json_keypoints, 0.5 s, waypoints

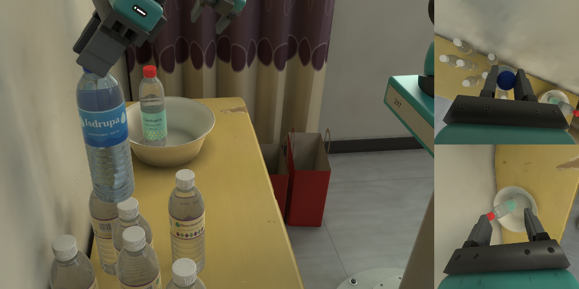R 600 -360 328, 49 -27 -83, -87 -10 -48, 62. L 803 196 474, 63 15 -76, 23 -97 0, 32. Camera 713 745 699, -10 -82 -56, -99 12 0
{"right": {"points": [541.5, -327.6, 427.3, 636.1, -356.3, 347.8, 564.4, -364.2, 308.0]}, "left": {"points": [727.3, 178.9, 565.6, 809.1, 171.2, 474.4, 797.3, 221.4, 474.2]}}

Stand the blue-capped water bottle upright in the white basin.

{"right": {"points": [475.5, -338.2, 437.6, 579.7, -353.3, 366.9, 513.3, -362.9, 319.0]}, "left": {"points": [692.8, 66.9, 561.6, 771.2, 61.0, 470.5, 770.1, 81.0, 470.4]}}
